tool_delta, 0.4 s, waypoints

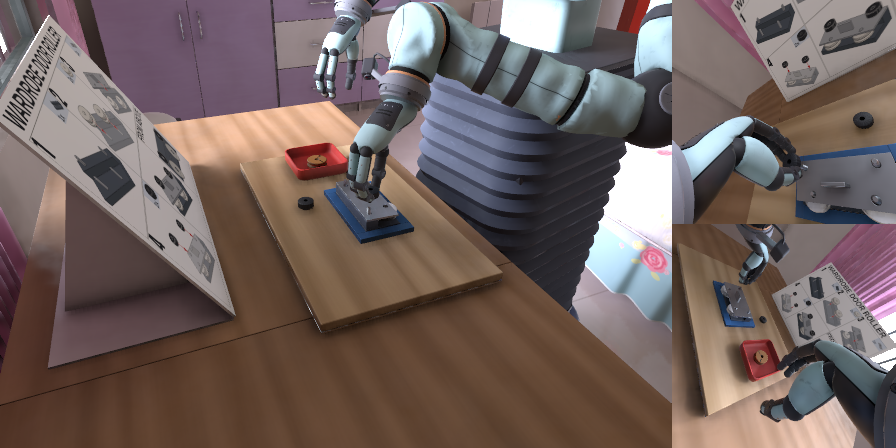R 5 263 826, -1 100 0, -61 0 -79, 44, tips 12 11 105, 20 68 105, 5 68 105. L 44 309 548, -1 100 0, 56 0 83, 15, tips 13 -24 104, 20 -51 105, 5 -53 105. Base. Camera 392, 0 55 83, 100 0 0

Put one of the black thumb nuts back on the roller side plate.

R500500500500500500501t500499500i500501500m500500500 L500500503500499499485t501485495i499507498m501507497 B500500500
